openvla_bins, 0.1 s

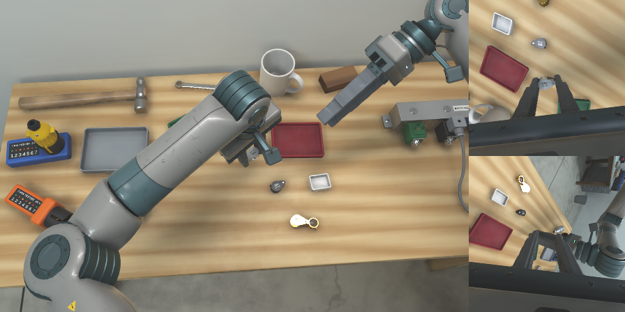R 175 -72 717, -67 64 37, -49 -1 -87, 36. L 36 -4 835, 10 32 94, -76 64 -14, 34. Camera 840, 1 -39 -92

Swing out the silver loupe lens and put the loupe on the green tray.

119 134 131 126 129 128 72 127 128 124 138 143 155 51
